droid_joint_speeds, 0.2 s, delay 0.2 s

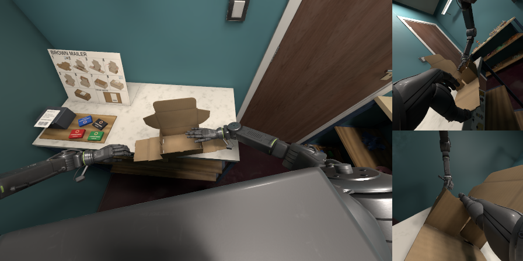R joints 22 39 -57 76 137 -47 -102, 415 -84 17, -1 60 -80, 24 78 58, 25, tips 47 87 63, 23 121 81, 3 129 85, -14 119 86, -33 105 70. L joints 57 67 -110 77 3 59 41, 387 289 62, 9 -54 -84, -15 82 -55, 54, tips 13 -6 104, 17 -72 105, 3 -72 105, -10 -73 102, -23 -74 92. Torso joints 814. Base. Camera 116 -11 668, 50 -10 -86, -19 -98 0

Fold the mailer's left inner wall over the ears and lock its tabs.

[0.00, 0.00, 0.00, 0.00, 0.00, 0.00, 0.00, 0.66, 0.000, 0.000, 0.000, 0.000, 0.000, 0.000, 0.000, 0.000, 0.000, 0.000, 0.000, 0.000, -0.001, -0.006, 0.004, 0.00, 0.00, 0.00, -0.01, 0.00, 0.01, 0.00, 0.34, 0.000, 0.000, 0.000, 0.000, 0.000, 0.000, 0.000, 0.000, 0.000, 0.000, 0.000, 0.000, 0.000, 0.000, 0.000, 0.000, 0.000, 0.000, 0.00]
